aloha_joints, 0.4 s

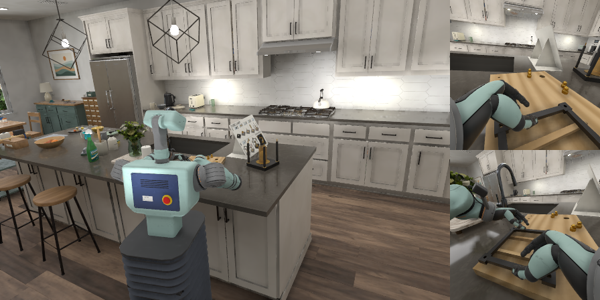R joints 62 19 -49 87 48 -57 104, 567 122 65, 1 77 -64, 100 -1 0, 12, tips 13 22 104, 13 56 105, 5 37 62. L joints 66 36 -32 45 110 -56 27, 714 169 63, -1 -77 -64, -100 1 0, 12, tips 13 -22 105, 13 -57 105, 5 -36 63. Torso joints 255. Base. Camera -1109 -623 786, 92 25 -31, 25 -97 -6
[1.151, 0.624, -0.557, 0.780, 1.926, -0.981, 0.474, 0.15, 0.013, -0.022, 0.105, 0.013, -0.057, 0.105, 0.005, -0.036, 0.063, 1.083, 0.337, -0.847, 1.513, 0.839, -0.998, 1.820, 0.15, 0.013, 0.022, 0.104, 0.013, 0.056, 0.105, 0.005, 0.037, 0.062, 0.255, 0.000, 0.000, 0.000]

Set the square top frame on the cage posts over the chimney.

[1.141, 0.587, -0.572, 0.782, 1.889, -0.934, 0.474, 0.14, 0.013, -0.022, 0.105, 0.013, -0.057, 0.106, 0.005, -0.036, 0.063, 1.079, 0.273, -0.864, 1.441, 0.778, -0.957, 1.813, 0.15, 0.013, 0.022, 0.104, 0.013, 0.056, 0.105, 0.005, 0.037, 0.062, 0.255, 0.000, 0.000, 0.000]
